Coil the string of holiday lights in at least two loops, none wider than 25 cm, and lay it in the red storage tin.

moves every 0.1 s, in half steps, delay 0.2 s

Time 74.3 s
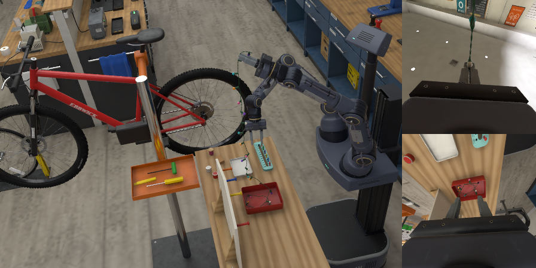C540 R528891681499590457600500498040e579821764 L513722631412458523475500403002e628793607

L513470487501498503500
L508484491
hold
hold
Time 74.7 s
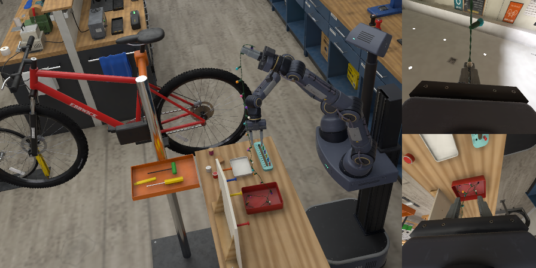C540 R528891681499590457600500498040e579821764 L516714628412457520477500403002e626792612

L504498500
hold
hold
hold
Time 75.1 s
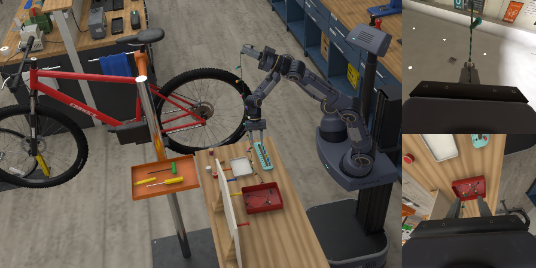C540 R528891681499590457600500498040e579821764 L516714628412457520477500403002e625793612

hold
hold
hold
hold
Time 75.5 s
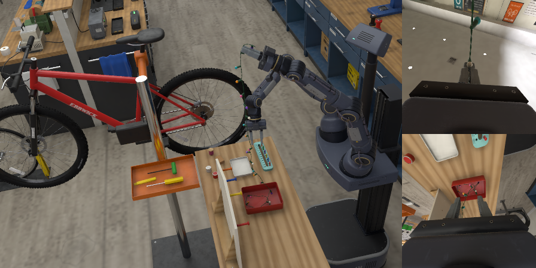C540 R528891681499590457600500498040e579821764 L516714628412457520477500403002e625793612

hold
hold
hold
hold
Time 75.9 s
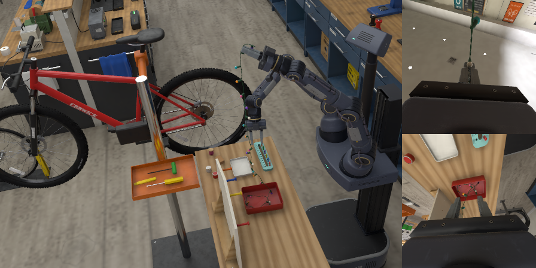C540 R528891681499590457600500498040e579821764 L516714628412457520477500403002e625793612

hold
hold
hold
hold
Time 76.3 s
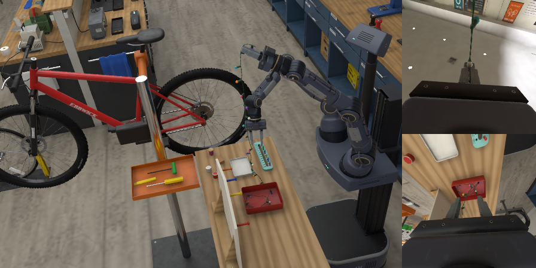C540 R528891681499590457600500498040e579821764 L516714628412457520477500403002e625793612

hold
hold
hold
hold
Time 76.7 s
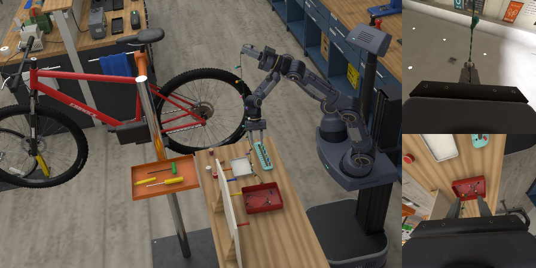C540 R528891681499590457600500498040e579821764 L516714628412457520477500403002e625793612

hold
hold
hold
hold
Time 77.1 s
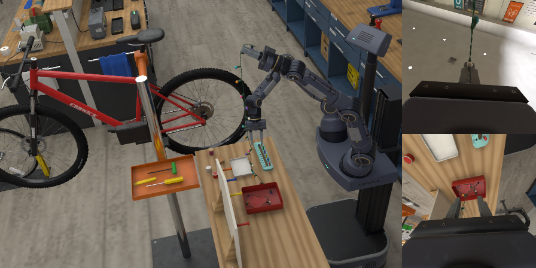C540 R528891681499590457600500498040e579821764 L516714628412457520477500403002e625793612

hold
hold
hold
hold
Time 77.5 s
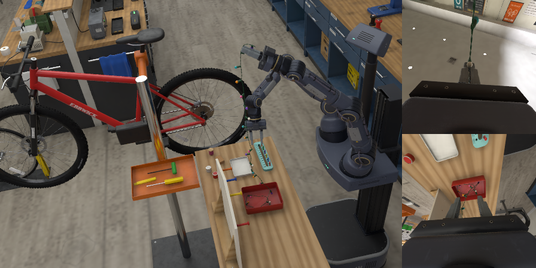C540 R528891681499590457600500498040e579821764 L516714628412457520477500403002e625793612

hold
hold
hold
hold
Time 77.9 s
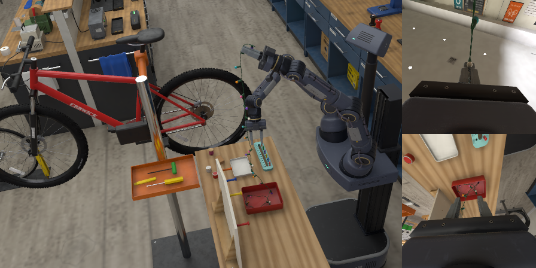C540 R528891681499590457600500498040e579821764 L516714628412457520477500403002e625793612

hold
hold
hold
hold
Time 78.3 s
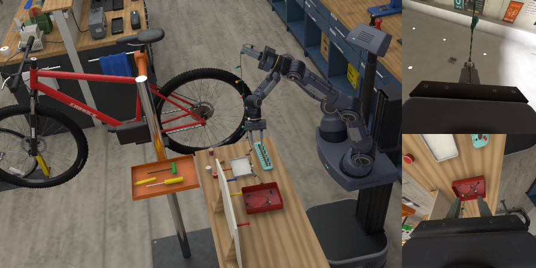C540 R528891681499590457600500498040e579821764 L516714628412457520477500403002e625793612

hold
hold
hold
hold
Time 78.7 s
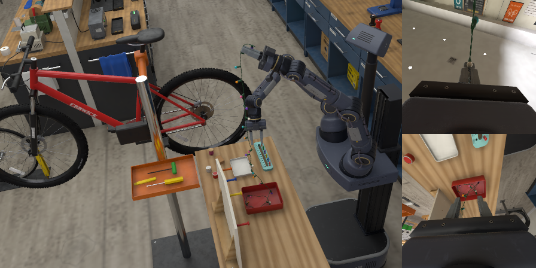C540 R528891681499590457600500498040e579821764 L516714628412457520477500403002e625793612

hold
hold
hold
hold
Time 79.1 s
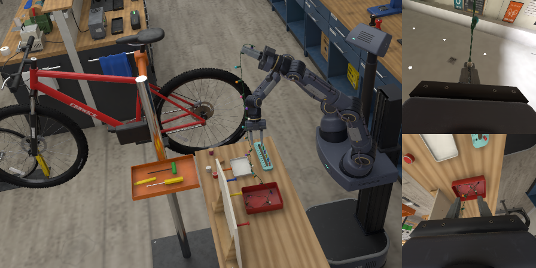C540 R528891681499590457600500498040e579821764 L516714628412457520477500403002e625793612

hold
hold
hold
hold
hold
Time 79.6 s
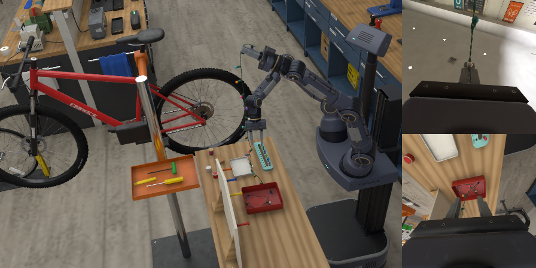C540 R528891681499590457600500498040e579821764 L516714628412457520477500403002e625793612

hold
hold
hold
L506502490
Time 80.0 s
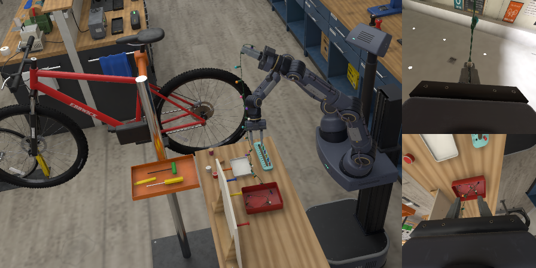C540 R528891681499590457600500498040e579821764 L516714628412457520477500403002e625793612

L509506477498498499500
L513508463498498496500
L514512454499500495500
L515518441500500493500
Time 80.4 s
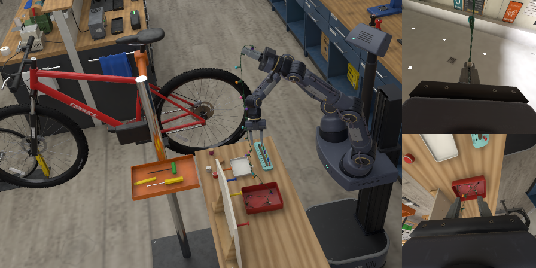C540 R528891681499590457600500498040e579821764 L516715626412457520478500402002e627792611

L515524437500498493500
L519536441498498492500
L519550458498498492500
L518562471498498492500
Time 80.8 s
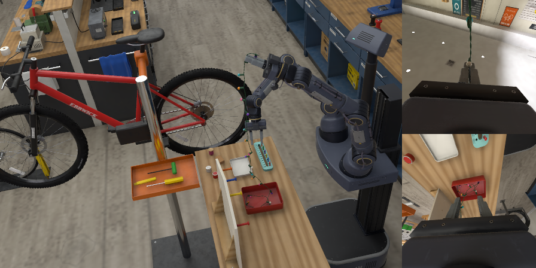C540 R528891681499590457600500498040e579821764 L519719614410461520479500402002e631793604

L517572484498498492500
L518574497498498492500
L519572504498498492500
L516560508498498492500
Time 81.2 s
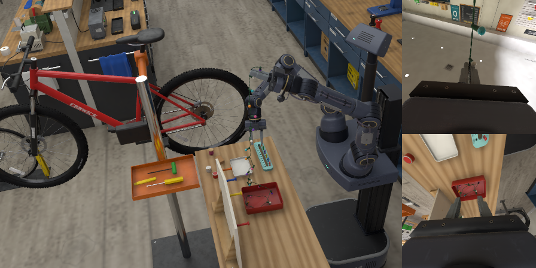C540 R528891681499590457600500498040e579821764 L522732607408467519480500402002e643792599

L512546507
L507524504499500497500
L503508502
hold
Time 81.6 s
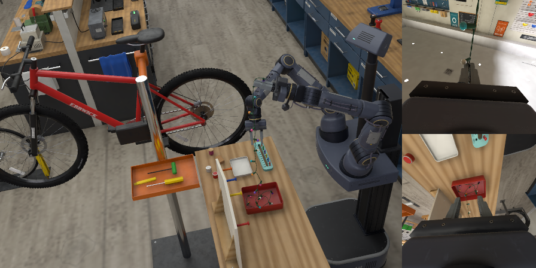C540 R528891681499590457600500498040e579821764 L525744609406471518481500402002e652792598

hold
hold
hold
hold
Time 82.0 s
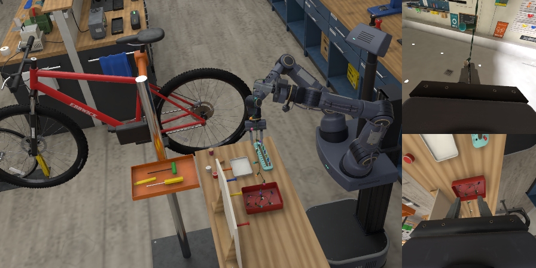C540 R528891681499590457600500498040e579821764 L525746609406472518481500402002e653792598

hold
hold
hold
hold
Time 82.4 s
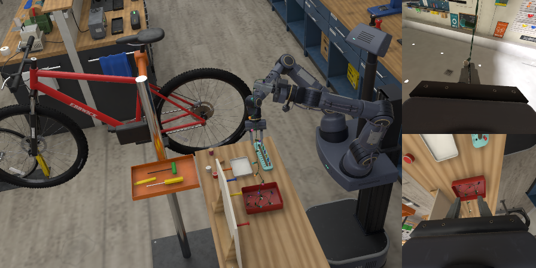C540 R528891681499590457600500498040e579821764 L525746609406472518481500402002e653792598

hold
hold
hold
hold
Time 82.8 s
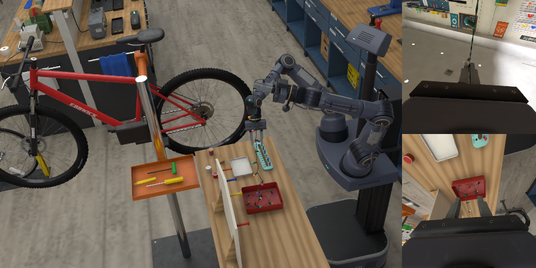C540 R528891681499590457600500498040e579821764 L525746609406472518481500402002e653792598

hold
hold
hold
hold
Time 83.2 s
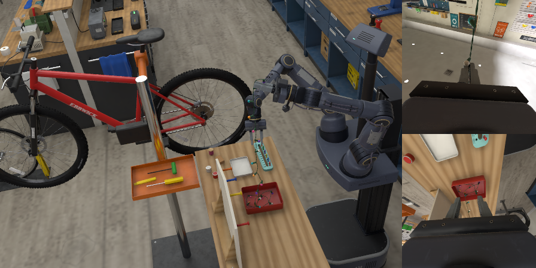C540 R528891681499590457600500498040e579821764 L525746609406472518481500402002e653792598

hold
hold
hold
hold
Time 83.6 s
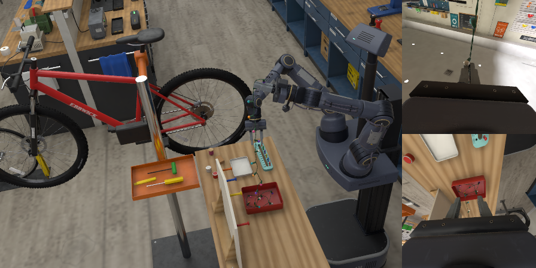C540 R528891681499590457600500498040e579821764 L525746609406472518481500402002e653792598

hold
hold
hold
hold
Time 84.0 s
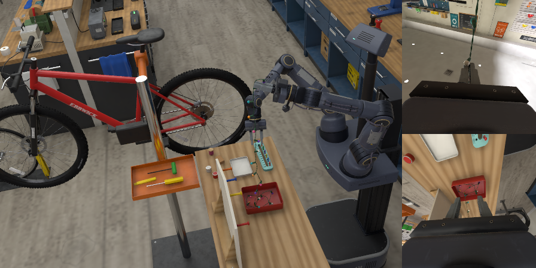C540 R528891681499590457600500498040e579821764 L525746609406472518481500402002e653792598

hold
hold
hold
hold
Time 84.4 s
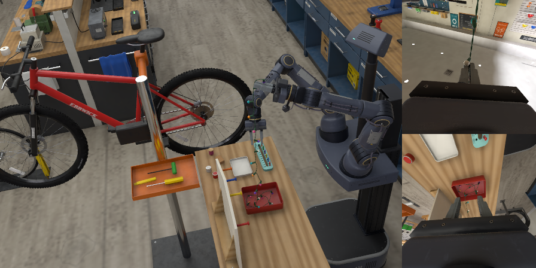C540 R528891681499590457600500498040e579821764 L525746609406472518481500402002e653792598

hold
L500492504
L497486510
L492478516
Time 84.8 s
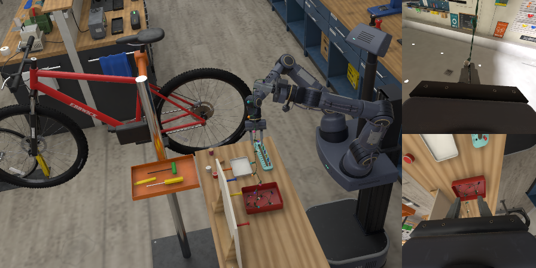C540 R528891681499590457600500498040e579821764 L525746609406472518481500402002e653792598

L489472522500500500500
L483466527499500497500
L481464531
L477472538
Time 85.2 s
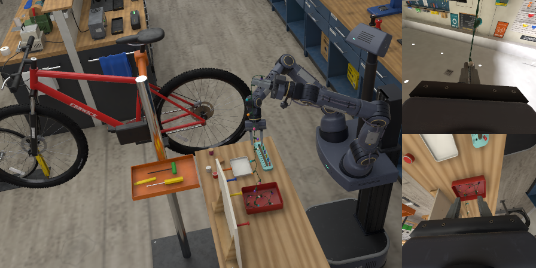C540 R528891681499590457600500498040e579821764 L522742612406472518481500402002e649792599

L477482542501500498500
L477494547
L482504545
L493526531500500500500
